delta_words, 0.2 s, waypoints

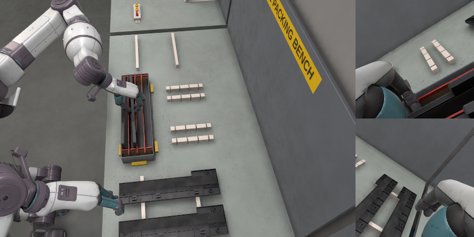R -226 747 235, 0 100 0, 99 0 11, 119, tips 21 -14 152, 30 130 154, 6 130 155. L -191 962 722, 5 100 -2, -98 5 -17, 10, tips 23 -46 151, 30 -77 154, 6 -77 153. Base. Camera 1048, 0 82 57, 100 0 0

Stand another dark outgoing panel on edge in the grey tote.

R right 0t500500500 L right 1 up 2 tipaway 0 open 4t500502501i500500500m500498501 B500500500
